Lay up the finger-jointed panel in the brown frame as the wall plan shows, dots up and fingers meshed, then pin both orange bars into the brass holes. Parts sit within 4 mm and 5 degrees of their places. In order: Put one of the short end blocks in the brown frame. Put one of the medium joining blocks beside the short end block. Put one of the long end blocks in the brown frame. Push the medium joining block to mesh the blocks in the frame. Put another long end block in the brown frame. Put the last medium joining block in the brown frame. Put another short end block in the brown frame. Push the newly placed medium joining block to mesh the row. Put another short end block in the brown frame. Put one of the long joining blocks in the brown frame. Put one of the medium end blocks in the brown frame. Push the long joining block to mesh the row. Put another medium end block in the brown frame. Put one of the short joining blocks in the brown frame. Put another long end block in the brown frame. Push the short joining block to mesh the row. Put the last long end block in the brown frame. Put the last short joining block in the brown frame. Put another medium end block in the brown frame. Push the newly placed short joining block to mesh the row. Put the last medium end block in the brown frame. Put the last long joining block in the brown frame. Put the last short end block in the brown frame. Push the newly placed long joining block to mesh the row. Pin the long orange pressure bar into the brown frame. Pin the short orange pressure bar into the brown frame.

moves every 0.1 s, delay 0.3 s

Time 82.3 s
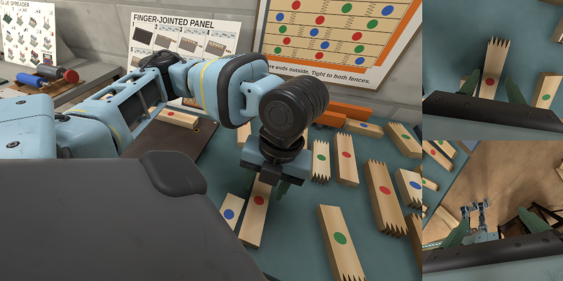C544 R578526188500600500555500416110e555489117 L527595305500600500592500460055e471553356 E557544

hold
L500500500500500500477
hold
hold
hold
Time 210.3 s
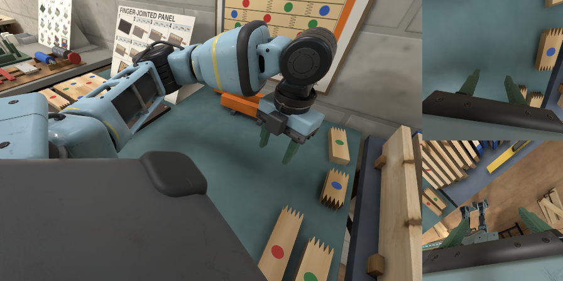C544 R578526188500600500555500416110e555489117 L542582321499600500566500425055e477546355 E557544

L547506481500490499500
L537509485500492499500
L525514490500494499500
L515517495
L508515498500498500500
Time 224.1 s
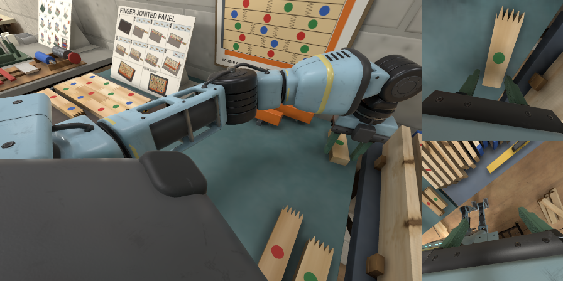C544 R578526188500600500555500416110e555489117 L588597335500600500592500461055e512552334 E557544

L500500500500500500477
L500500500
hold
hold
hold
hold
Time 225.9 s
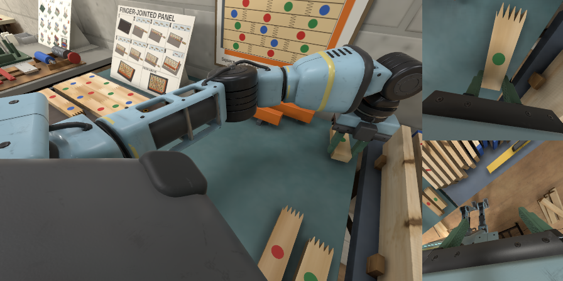C544 R578526188500600500555500416110e554489117 L587591335500600500592500461039e511547335 E557544

L446491509499488500500e450495535
L437498509499486500500e440498535
L434502508499485501500e439503529
L434503508499485501500e439506523
L435502509499485501500e439504517
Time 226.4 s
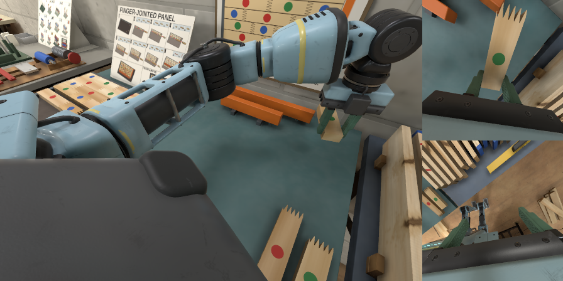C544 R578526188500600500555500416110e555489117 L567578338501600500597499476039e490543350 E557544

L433503509499485501500e436502512
L433502509500485501500
L433503509500484501500
L433503509499484501500
L434502510499485500500
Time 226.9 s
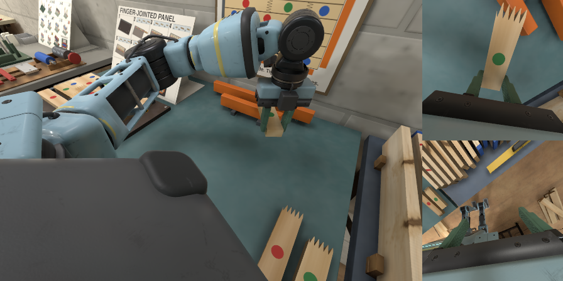C544 R578527188500600500555500416110e555489117 L532580342501600500600499503039e456546358 E557544

L434502510500485500500
L433502509500485501500
L433502509500485501500
L434502510500485501500e436496461
L434502509500485501500e441496455
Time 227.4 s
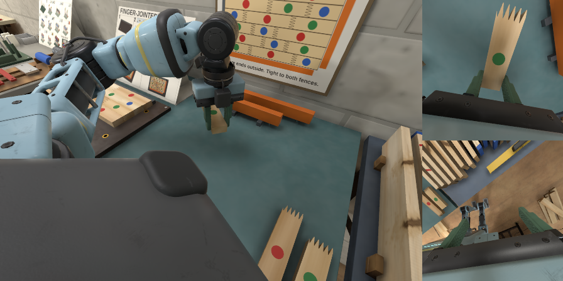C544 R578527188500600500555500416110e555489117 L496582347501600500595499532039e418544350 E557544

L433501509500485501500e446497450
L434501509500486501500e452497447
L433502509500485501500e459497445
L434502509501485501500e467501447
L434502509501485501500
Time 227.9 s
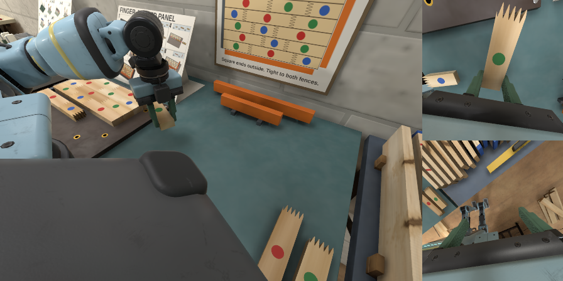C544 R578526188500600500555500416110e555489117 L460582351500600500582500557039e387541325 E557544

L438501509500486501500
L443501508500488501500e488501466
L457501505500491501500
L472501503500494500500
L487500502
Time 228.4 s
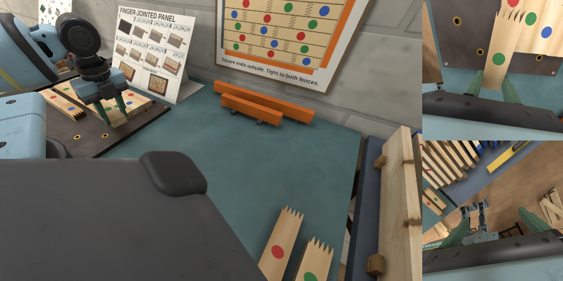C544 R578526188500600500555500416110e555489117 L426583356500600500564500577039e374542300 E557544

L497500501500499501500
hold
hold
hold
L502510498501499500500
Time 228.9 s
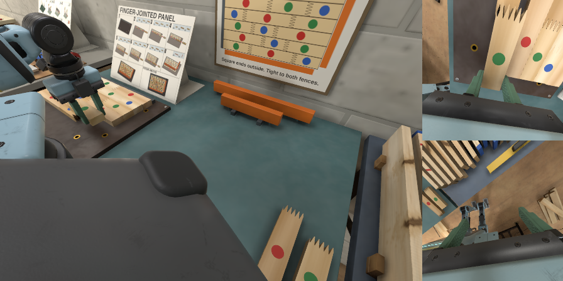C544 R578526188500600500555500416110e555489117 L416584357500600500558500582039e373542296 E557544

L503521496
L501525496e499509496
L498524500e499508497
L493516504e500505499
L489507507e500503500
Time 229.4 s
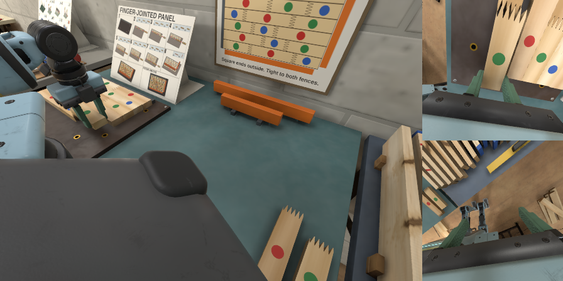C544 R578526188500600500555500416110e554489117 L417590356500600500557500582039e372543294 E557544

L490502507
L493501505
hold
L498500501
hold
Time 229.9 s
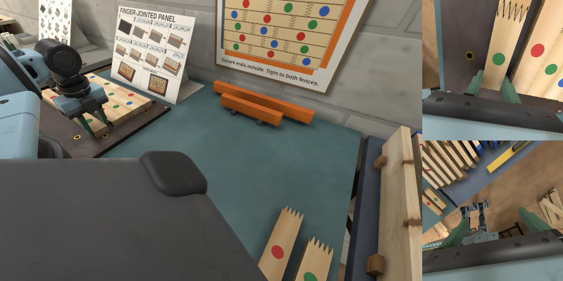C544 R578527188500600500555500416110e555489117 L413596358500600500557500582039e372545294 E557544

hold
L500500500
hold
L500500500500500500500
hold
L499500500500500500519
hold
L500500500
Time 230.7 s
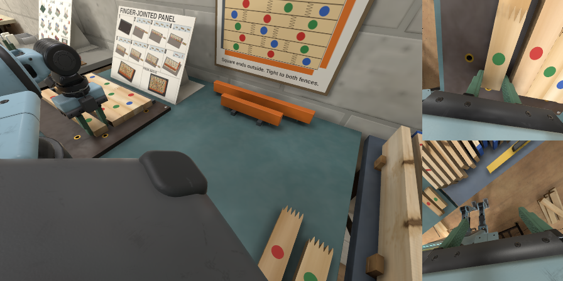C544 R578527188500600500555500416110e555489117 L413596358500600500557500582039e372545294 E557544

hold
L500498500
L499491499
L497484499
L494480500
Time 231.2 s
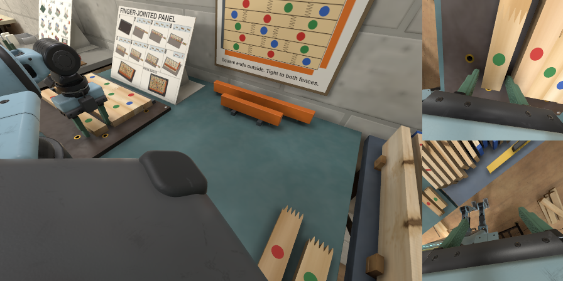C544 R578527188500600500555500416110e555489117 L412596358500600500557500582058e372545294 E557544

L487481503
L474489507e499499495
L461497510e499503495
L450500514500500501500e499503496
L444501515
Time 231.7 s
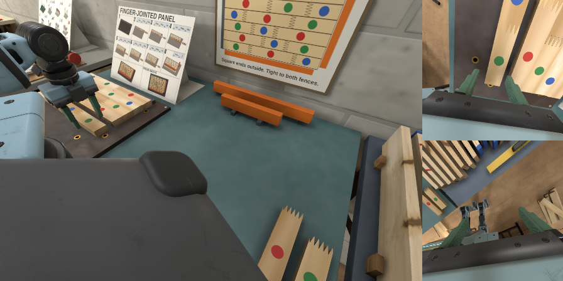C544 R578527188500600500555500416110e555489117 L406587360500600500557500582058e372543292 E557544

L441501515
L444501514
L453504512
L465509509500501501500
L479517506
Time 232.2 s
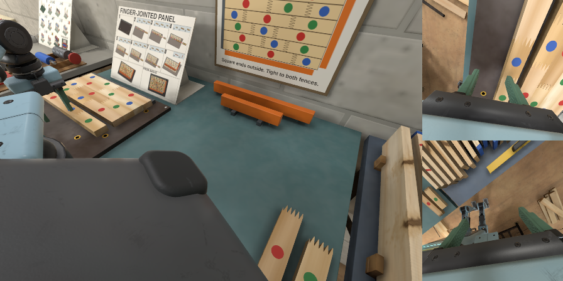C544 R578527188500600500555500416110e555489117 L377588367501600500557499582058e372543292 E557544

L491521505500500501500
L500516506e501508505
L505508508e502507507
L507503510
L508501511
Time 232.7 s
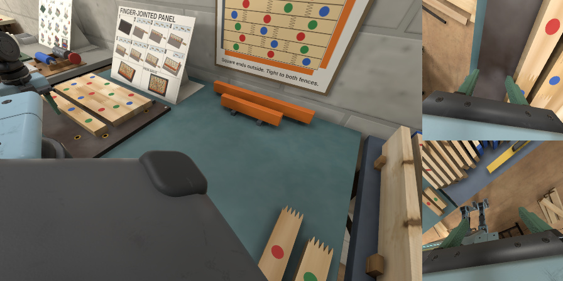C544 R578527188500600500555500416110e555489117 L367596371500600500558500582058e373545295 E557544

L507500510
L505500506
hold
hold
hold
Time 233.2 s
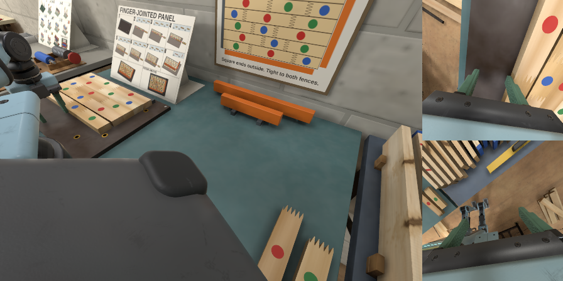C544 R578526188500600500555500416110e554489117 L370596375500600500557500582058e374545300 E557544

L498494498
L498487496
L502474496
L508465497500502500492
L521468496500504500500
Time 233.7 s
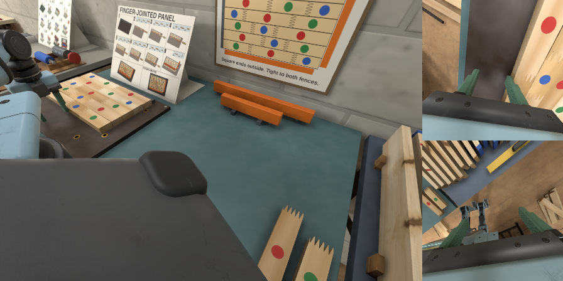C544 R578526188500600500555500416110e555489117 L370593375500600500557500582058e374544299 E557544

L535476493500506500500
L549487489500509500500
L559496486500511499500e499504499
L563500485499511499500e500506503
L564500486499512499500e502502508
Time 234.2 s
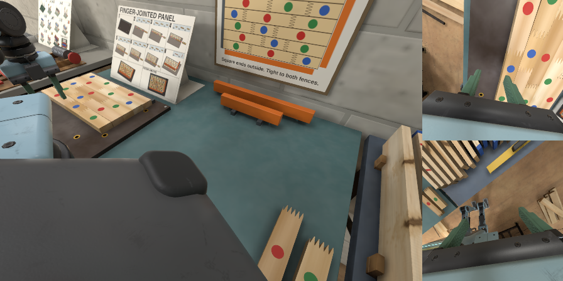C544 R578526188500600500555500416110e555489117 L384579371499600501565500576050e373539297 E557544

L564500486500512499500e504490510
L564500486500512499500e507485516
L565501485499512499500e509492523
L564501485499511499500e512500530
L564501486499511499500e515502535
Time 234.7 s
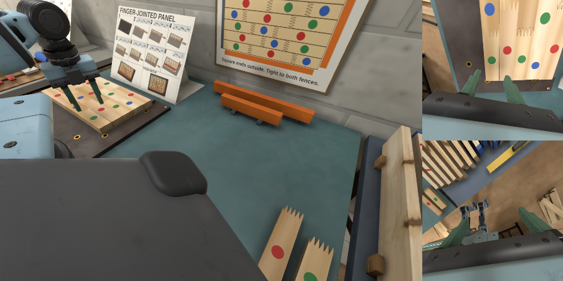C544 R578526188500600500555500416110e555489117 L418579363499600501580500560050e375537302 E557544

L565500486500512499500e520503540
L565500485500512499500
L563500484499511499500
L563500485499511499500
L564501484499512499500
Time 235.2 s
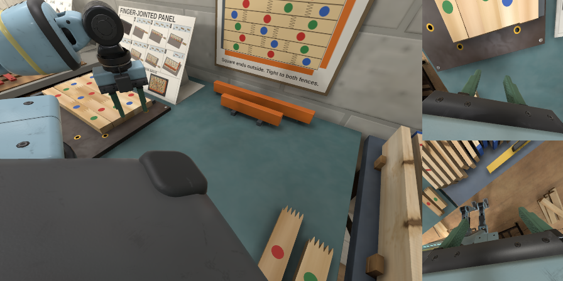C544 R578527188500600500555500416110e555489117 L452579356499600501591500541050e385537322 E557544

L563501484499512499500
L562500485500511499500
L563500485500511499500
L563500484500511500500e567513531
L563500484500512500500
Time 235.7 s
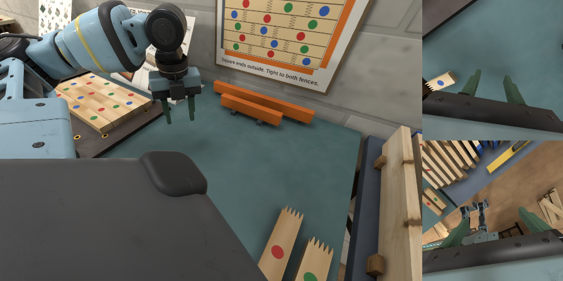C544 R578526188500600500555500416110e555489117 L486578348500600500598500521050e412543347 E557544

L563499484500512499500
L563501484500512499500
L562501485500512500500e566495502
L562500485500511500500e562489497
L562499485500511499500e559485492
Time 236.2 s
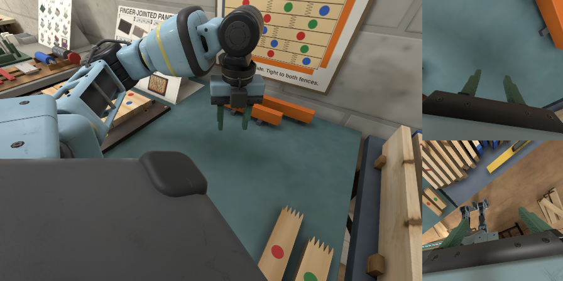C544 R578526188500600500555500416110e554489117 L519578340500600500600500499050e450548358 E557544

L561501485500512499500e556487488
L562500486501512499500e556489483
L562501485501512499500
L561500485500511499500
L558501487500511499500
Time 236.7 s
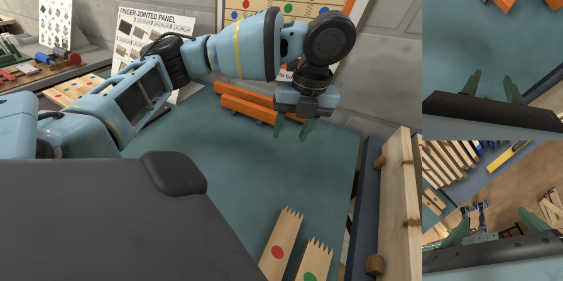C544 R578527188500600500555500416110e555489117 L553578332499600500597501478050e483542353 E557544

L552500489500510499500
L539500491500507499500
L525500495501505499500
L512501499
hold
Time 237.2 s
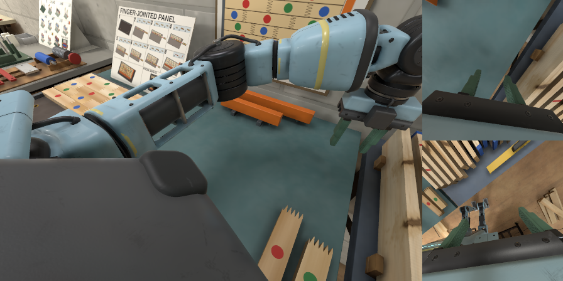C544 R578527188500600500555500416110e555489117 L582578325499600500592501460050e509540337 E557544

hold
hold
hold
B494501497
B482502491
